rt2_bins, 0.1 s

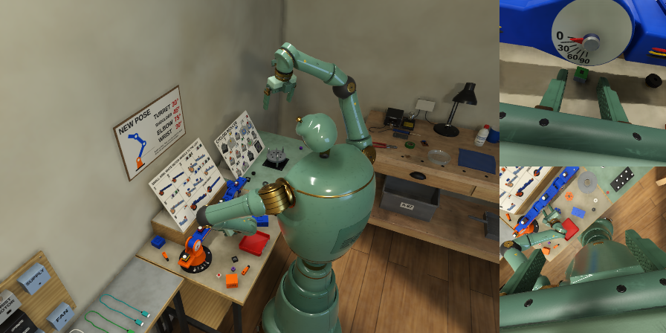R 302 34 718, 19 0 -98, 0 -100 0, 110. L 415 295 40, 81 36 -47, 41 -91 -1, 41. Base. Camera -657 821 1354, 65 -44 -62, -56 -83 -1

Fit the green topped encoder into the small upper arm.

0 128 128 128 128 128 128 0 133 130 125 128 128 128 161 128 128 128
